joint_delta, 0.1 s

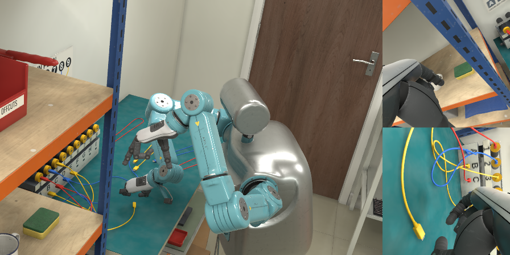R joints 116 6 -113 115 62 -105 95, 478 -90 826, 2 -56 -83, 100 2 0, 13, tips 17 27 107, 17 67 108, 7 43 74. L joints 139 52 -62 95 90 -115 43, 475 299 1210, 0 0 -100, -100 0 0, 72, tips 15 12 123, 16 -105 124, 6 -44 74. Torso joints 168. Base. Camera 565 1471 1938, -14 -88 -46, -99 9 14

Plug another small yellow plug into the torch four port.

R490497493500491502507499t500499500m500500500 L500500500500500500500501t500500500i500500500m500500500 B500500500
